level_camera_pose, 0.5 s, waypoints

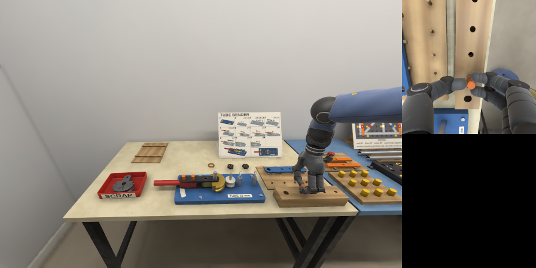R 442 505 486, 0 100 -6, 2 -6 -100, 7, tips 0 -16 157, 15 13 159, -15 14 159. Base. Camera 585, 0 44 90, 100 1 0
R611626372500600494502494400007t500500500i500500500m500500500 B500500500

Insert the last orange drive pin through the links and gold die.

R597606374500600494502494400000t500503499i500497499m500498499
